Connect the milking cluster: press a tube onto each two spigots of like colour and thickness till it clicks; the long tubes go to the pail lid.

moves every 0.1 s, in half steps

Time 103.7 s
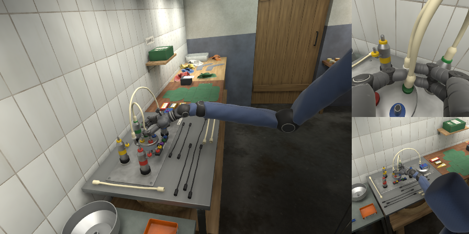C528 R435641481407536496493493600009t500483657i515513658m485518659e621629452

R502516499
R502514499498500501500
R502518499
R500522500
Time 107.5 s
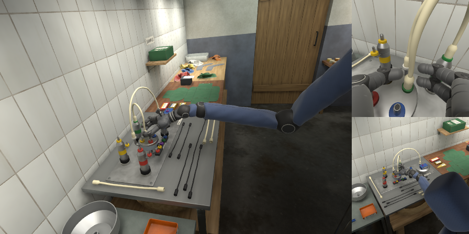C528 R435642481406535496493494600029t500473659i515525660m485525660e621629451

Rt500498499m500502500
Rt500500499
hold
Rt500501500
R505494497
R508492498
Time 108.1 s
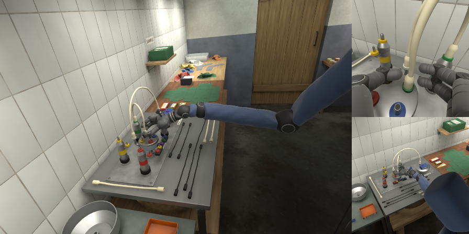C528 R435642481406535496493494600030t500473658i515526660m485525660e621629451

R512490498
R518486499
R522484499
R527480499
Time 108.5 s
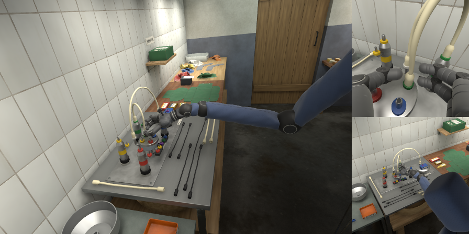C528 R438640481406535496493494600030t500473658i515526660m485525660e623630451

R534476495501502497500
R538478485502506496500
R539482468505510493500
R542490444506514487500
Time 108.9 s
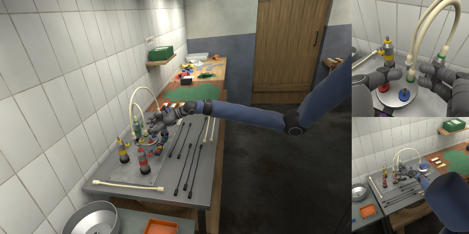C528 R445636478407538500497492600030t500473658i515526660m485525660e629634449

R544498427506518483500
R540510413504518479500e521520460
R537520408502516476500i500499500e513512470
R532526406501516474500e498506476
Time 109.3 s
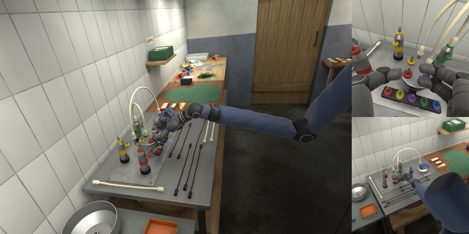C528 R454639462415551512507489599030t500473658i515526660m485525660e635639440

R526530409499514470500e484500484
R522532409498512469500e470492492
R519534411496510465500e458486491
R517534412494510465500
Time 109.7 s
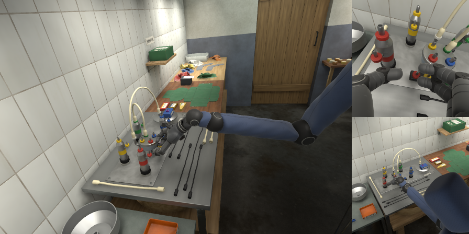C528 R459647443429568518513487598029t500473658i515525660m485525660e631638438

R512534415491510464500
R506532414488508463500
R503532416487508461500
R500530415484506461500
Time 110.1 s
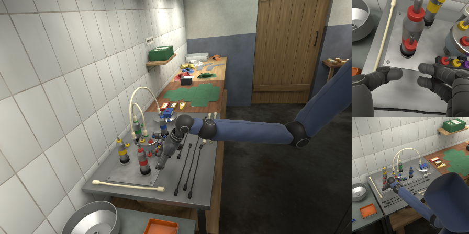C528 R462655426450585517517491598029t500473658i515525660m485525660e619634430

R497528421483506462500
R494528425482506464500
R493524435481506467500
R494522448481504471500
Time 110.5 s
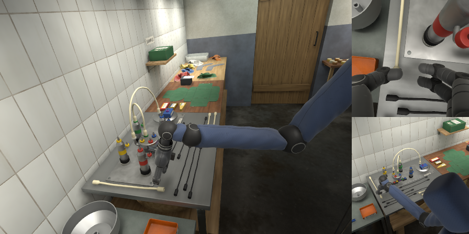C528 R461662410475596507520499598029t500473658i515525660m485525660e605628414

R495520464484504477500
R496520477488504484500
R498514488491502489500
R500506496
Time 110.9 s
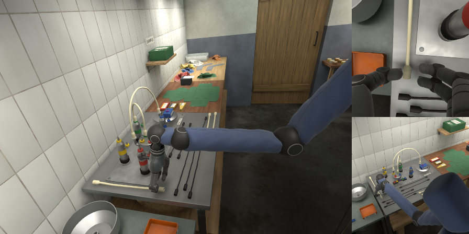C528 R460667404488599498522505597029t500473658i515525660m485525660e597623405

hold
R503496498500500500500
hold
R501500497500500496500
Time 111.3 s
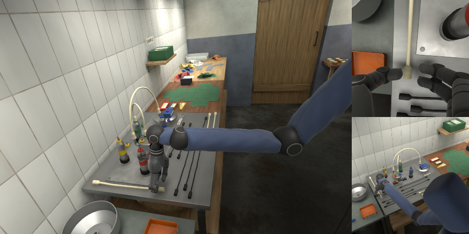C528 R460667404489599497522506597029t500473658i515525660m485525660e596623405

R495508496501500486500
R490512494501498477500
R488512495500498472500
R493516495501498474500
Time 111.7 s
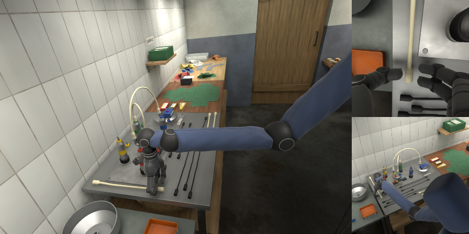C528 R458670403504600497522502598029t500473658i515525660m485525660e586614405

R500520496
R505522497500500496500
R508520498
R505514497
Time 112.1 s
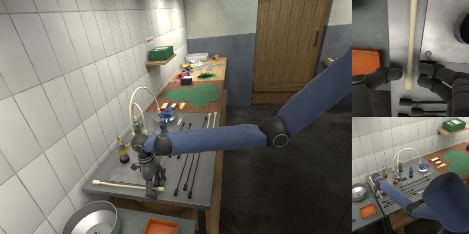C528 R458675403511599498522500598029t500473658i515524659m485525660e582611405

hold
R503506498t500504500i500497502m500495500
R503502498
Rt500504501m500495500
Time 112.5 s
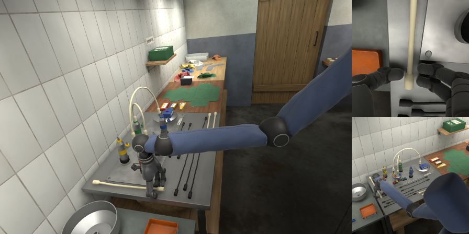C528 R458675403510599498522500598023t500476658i515522658m485522660e582611405

Rt500503501i500497502m500495500
R503500498t500503501i500497502m500495500
Rt500503500i500497502m500495500
R503500498t500498500i500497502m500500499
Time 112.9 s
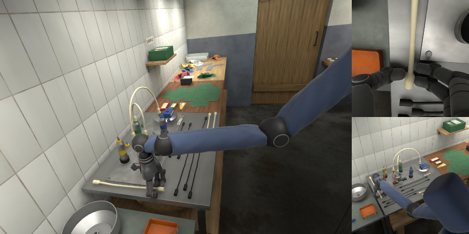C528 R458675403510599498522500598016t500479659i515518659m485518661e582611405

Ri500496501m500501499
R503500498i500496501
Rt500501500i500501501m500499500
Rt500504499i500501500m500497499
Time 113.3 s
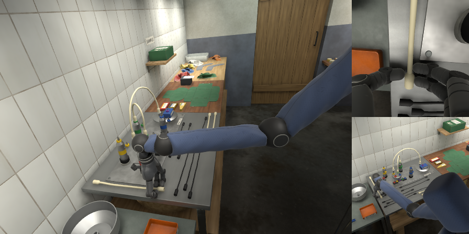C528 R458675403510599498522500598016t500478658i515514659m485518660e582611405

Rt500505498i500499500m500496499
R503498498t500505498m500496499
Rt500505498i500498500
R503500498m500496499
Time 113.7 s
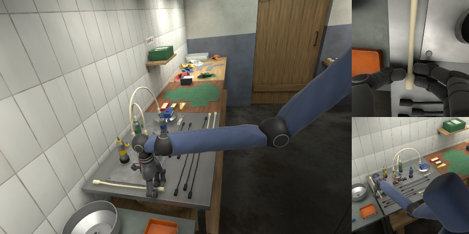C528 R458675403510599498521500598013t500480658i515514659m485517660e583611405

Rm500495498
Ri500498500
hold
hold
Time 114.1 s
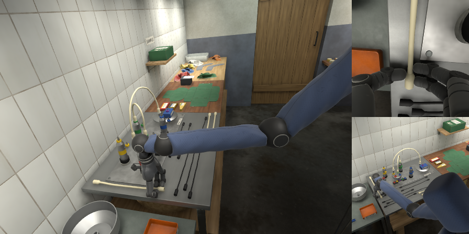C528 R458675403510599498521500598012t500481658i515514658m485517660e583611405

hold
R503486498500496509500t500506498i500497500m500494498
R503472498503494517500t500510496i500493498m500491496
R504456500503492526500t500513494i500491496m500488495
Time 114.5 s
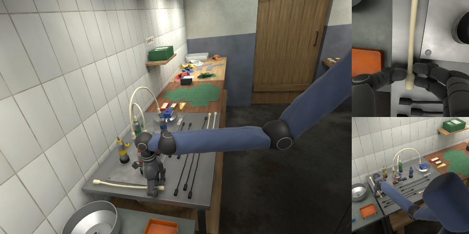C528 R458672403502600499519501598010t500482658i515513659m485517660e586614405

R504442500503490533500t500511495m500489495
R503434501503490537500t500509496i500493497m500490496
R498426504502490540500t500510495i500492496m500489495
R492422509499492542500t500511494i500491496m500488494
